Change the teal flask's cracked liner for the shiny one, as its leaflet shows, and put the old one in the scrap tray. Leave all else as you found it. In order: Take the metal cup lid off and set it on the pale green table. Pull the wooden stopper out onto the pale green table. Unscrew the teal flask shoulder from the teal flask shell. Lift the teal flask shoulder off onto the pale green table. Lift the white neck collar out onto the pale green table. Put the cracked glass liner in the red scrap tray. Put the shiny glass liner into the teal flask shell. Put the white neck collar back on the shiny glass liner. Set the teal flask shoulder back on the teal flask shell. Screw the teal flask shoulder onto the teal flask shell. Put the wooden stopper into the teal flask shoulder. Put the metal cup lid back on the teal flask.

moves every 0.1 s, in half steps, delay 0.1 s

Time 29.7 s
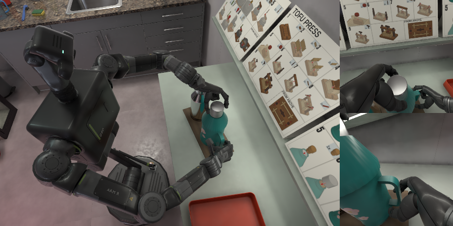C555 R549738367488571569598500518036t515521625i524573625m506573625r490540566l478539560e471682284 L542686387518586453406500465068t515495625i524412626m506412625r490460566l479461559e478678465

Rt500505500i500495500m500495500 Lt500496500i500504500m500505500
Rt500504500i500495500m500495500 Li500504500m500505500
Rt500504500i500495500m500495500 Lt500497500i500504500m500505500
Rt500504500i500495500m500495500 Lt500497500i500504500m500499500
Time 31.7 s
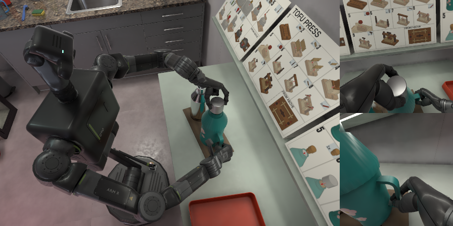C555 R549739367488571569598500518000t514543624i524546624m507550624r490540561l479540555e470683284 L542677387518586453406500465054t515488625i524420625m506418625r490459557l479460552e481674463

R497496497t504530485r500500497l500500498
Rl500500498 L497492497r500499499l500499499
Rr500501497l500501498
R499496498m498486492
Rt504522490i496493497m498489495l500501499
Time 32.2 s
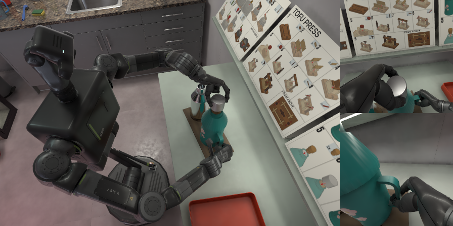C555 R548739367488571569598500518000t514544624i525545624m507550625r490541558l479541552e470683284 L542674387518586453406500465054t515488625i524420625m506418625r490458556l478458551e482673463

Rr500501499l500501499
Rt505525488i496492496m500488493
Rt506527487i496490495m503486492r499501499
R497498497m501486491r499502499 L498496501
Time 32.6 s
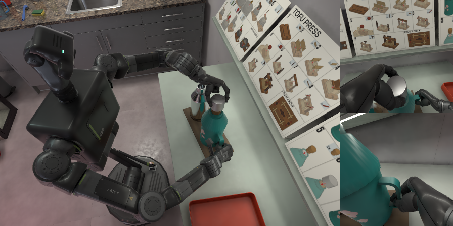C555 R549739367488571569598499517000t514547623i524546624m505550625r490542556l478542551e470683284 L542674387518586453406500465054t515488625i524420625m506418625r490458556l478458551e482673463

R496492499t505523488m499486492 L505486512500496500500t503470494i498515498m500516497r500499500
R496490499t507522489i499487494 L515478529500492500500t503471494m500515497
R499490498t508519491i501489495m499486492 L529478555500488500500i499514498
Rt506511496i501493498m499490495 L537484578500486500500t502472494m500514497
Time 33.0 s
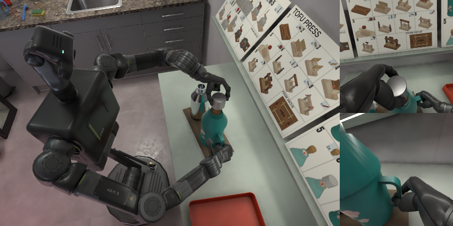C555 R548738367488571569598500518000t513548622i522547624m506552626r490543556l478542551e471682284 L544672391519586454408500462054t516488625i524420625m506418625r490457556l478458551e481672465

Rt503508497i498496498m501493496 L535500594500484500500
Rt503509496m503492495 L529518601501484498500e453490554
Rt502505498i498496499m501494497 L520536603501484498500t501473495e440492561
Rt502508497i497495498m500493496 L512546601501484498500
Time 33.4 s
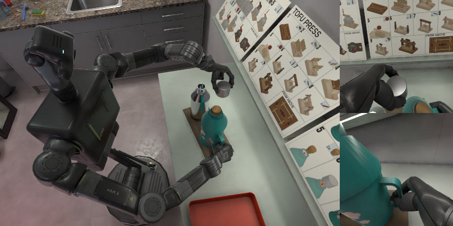C555 R549738367488571569598500518000t515549622i524547625m506551625r490543556l478542551e471682283 L552674410524586456412500452054t516488624i524420625m506418625r490457556l478458551e472670475

Rt502510495i497493497m500492495 L504556594500484500500
Rt502513494i497492496m499490494 L497566590502484501500
Rt503515493i497490496m499489494 L490572584500484500500
Rt503517492i496490496m499488494 L485576581500482500500
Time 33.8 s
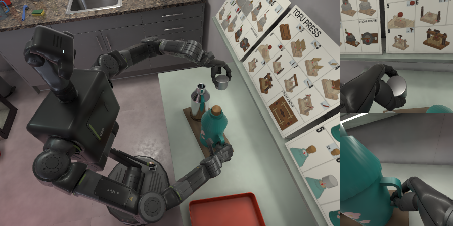C555 R549738367488571569598500518000t515549622i524547624m505550625r490543556l478542551e471682283 L553686429528587459418500443054t516488624i524420625m506418625r490457556l478458551e459669485

Rt503515493i496492496m500490494r500501499l500500499 L480578575500482500500
Rt502513494i496492497m500491495l500501499 L477582572502484501500
Rt502508497i498495498m500493496 L474586567502484501500
Rt502510496i498494498m500492496l500500501 L471588563501484498500
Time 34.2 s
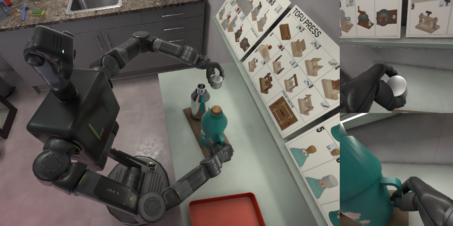C555 R549738367488571569598500518000t515550622i524547625m506550625r490544555l478543550e470682283 L549702444533587462425500434054t516488624i524420625m506418625r490457556l478458551e448664491

Rt502512495i497492497m500491495r500499500 L468590560501484498500
Rt502510495i497493497m500492495 L464590557500484500500
Rt501505498i498495498m500494497 L463592554500484500500
L462594550500484500500
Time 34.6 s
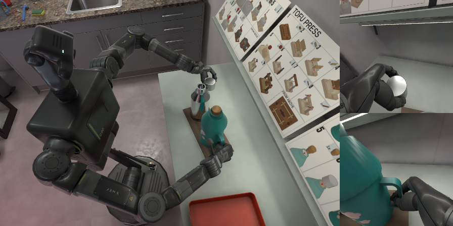C555 R549738367488571569598500518000t515549622i524547625m506550625r490543555l477542551e470682283 L544721456537586466432500426054t516488624i524420625m506418625r490457556l478458551e442661494

Rt502507498 L461594544502484501500e489510501
Rt502509496i497493497m499492495 L463592538502484501500e493524496
Rt502512495i497492497m499491495 L475578522500482500500
Rt501505498i498495498m500494497 L485564510500482500500
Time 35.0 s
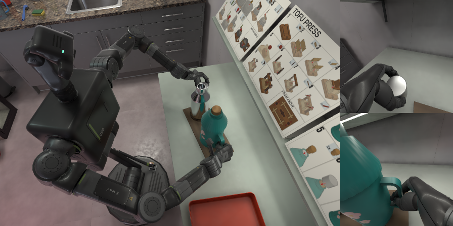C555 R549738367488571569598500518000t515550622i524547625m505550625r490543555l477542551e470682284 L537739465540586470441500420054t516488624i524420625m506418625r490457556l478458551e440665493

L494546500500488500500
L496532499
L499516498
hold
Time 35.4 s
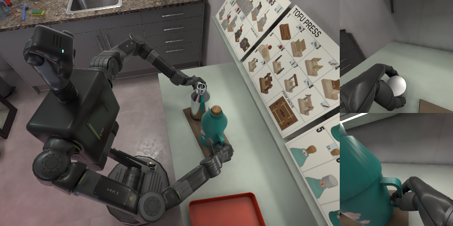C555 R549738367488571569598500518000t515549622i524547625m506551626r490543555l477542551e470682284 L536748466542586473446500416054t516488624i524420625m506418625r490457556l478458551e440672491

L496502499
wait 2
Lt500486498i499507499m500507499
Lt500499500i499500500m500500501
Lt500501500i500499500m500499500
Lt500501500i500498500m500498500
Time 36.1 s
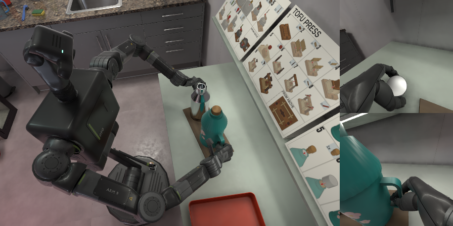C555 R549738367488571569598500518000t515549622i524547625m506551626r490543555l477542551e470682284 L536749466543586473446500416057t516490624i525419625m507417625r490457556l478458551e440673491

Lt500501500i500498500m500498500
Lt500502500i500497500m500497500
Lt499507500i500494500m500494500r500500503l500501503
Lt499504500i499495500m500496500r500501504
